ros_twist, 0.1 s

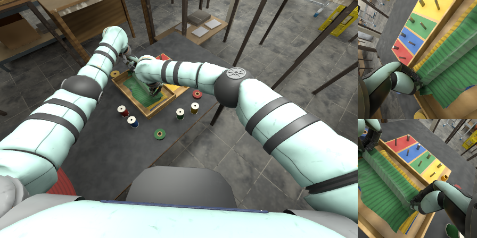R 531 157 67, -18 41 -90, 72 -56 -40, 0, tips 13 34 104, 19 41 105, 3 38 105. L 674 294 66, -18 41 -90, -72 56 40, 0, tips 14 -41 102, 17 -49 105, 3 -40 105. Base. Camera 143 6 582, 44 3 -90, 5 -100 -1

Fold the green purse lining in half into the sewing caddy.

right_twist: {linear: {x: -0.030, y: 0.031, z: -0.061}, angular: {x: 0.20, y: 0.18, z: -0.01}}
right_gripper: {position: 0.000}
right_thumb: {thumb_x: 0.000, thumb_y: 0.000, thumb_z: 0.000}
right_index: {index_x: 0.000, index_y: 0.000, index_z: 0.000}
right_middle: {middle_x: 0.000, middle_y: 0.000, middle_z: 0.000}
left_twist: {linear: {x: -0.022, y: 0.030, z: -0.064}, angular: {x: 0.19, y: 0.19, z: 0.00}}
left_gripper: {position: 0.000}
left_thumb: {thumb_x: 0.000, thumb_y: 0.000, thumb_z: 0.000}
left_index: {index_x: 0.000, index_y: 0.000, index_z: 0.000}
left_middle: {middle_x: 0.000, middle_y: 0.000, middle_z: 0.000}
cmd_vel: {linear: {x: 0.000, y: 0.000}, angular: {z: 0.00}}
